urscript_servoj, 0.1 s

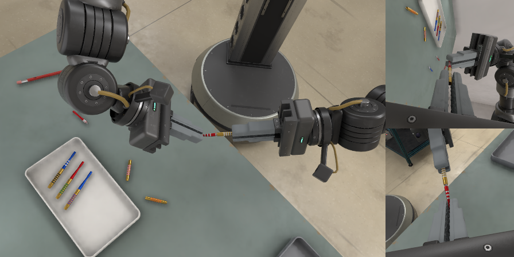R joints 111 44 -127 61 -26 72 -128, 648 -328 128, 4 83 -56, 99 3 11, 3. L joints 100 -10 -132 50 29 24 -160, 644 -249 141, 6 -97 -25, -19 -26 95, 6. Torso joints 570. Camera 875 -381 636, -42 9 -90, -4 99 11
servoj([1.9426, 0.7724, -2.2235, 1.0691, -0.4576, 1.2547, -2.2272]) # right
rq_move(247) # right
servoj([1.7395, -0.1803, -2.3054, 0.8789, 0.5084, 0.4268, -2.7980]) # left
rq_move(242) # left
set_torso([0.570])

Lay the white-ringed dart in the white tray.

rq_move(254) # right
servoj([1.7383, -0.1813, -2.3052, 0.8764, 0.5080, 0.4281, -2.7978]) # left
rq_move(207) # left
